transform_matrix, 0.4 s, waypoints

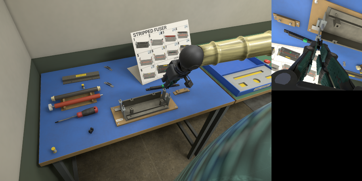R 549 -419 143, 45 -14 -88, 30 95 0, 11. Base. Camera 174 101 671, 55 -47 -69, -63 -78 3
matrix: -0.840 0.298 0.454 0.549 0.260 0.955 -0.145 -0.419 -0.477 -0.003 -0.879 0.143; gripper: 0.011
base: 0.000 0.000 0.000

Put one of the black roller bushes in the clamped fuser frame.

matrix: -0.840 0.300 0.452 0.549 0.263 0.954 -0.146 -0.419 -0.475 -0.004 -0.880 0.136; gripper: 0.008
base: 0.000 0.000 -0.001
